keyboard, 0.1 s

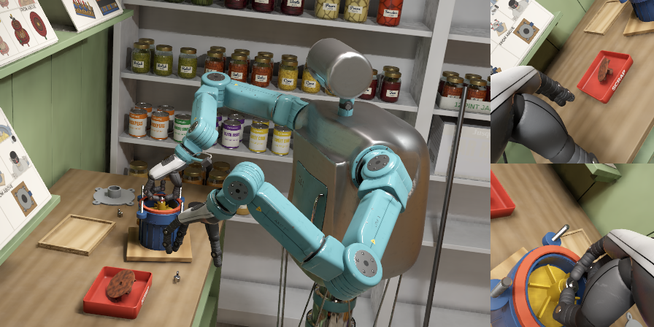R -164 756 1685, 0 100 0, -97 0 -23, 6, tips 18 32 106, 18 61 108, 6 45 64. L -44 669 1237, 0 100 1, 89 0 -45, 95, tips 15 9 124, 21 -98 126, 4 -103 126. Base. Camera 1760, 3 35 94, 100 -9 0

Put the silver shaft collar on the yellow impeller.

R> x2 thumb -1 -1 1 index 0 2 1
